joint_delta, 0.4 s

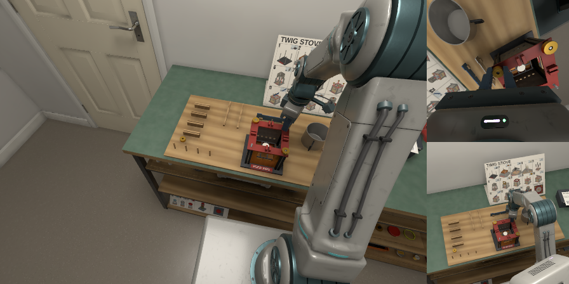R joints -4 23 -5 113 3 44 113, 516 1 144, 0 0 -100, -90 43 0, 23. Torso joints 529. Camera -5 164 710, 57 11 -81, 19 -98 0

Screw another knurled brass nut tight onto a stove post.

R418503400501556502862515
